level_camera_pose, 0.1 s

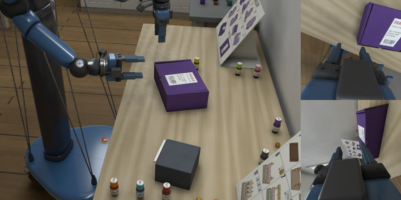R -23 698 1182, 98 9 19, -9 100 -2, 60. L 54 670 1395, 0 100 0, 19 0 -98, 60. Base. Camera 851, 1 58 81, 100 -2 0
R494674545598509519491600498060 L514667599500600500519500402060 B500500500

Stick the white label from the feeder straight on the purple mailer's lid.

done
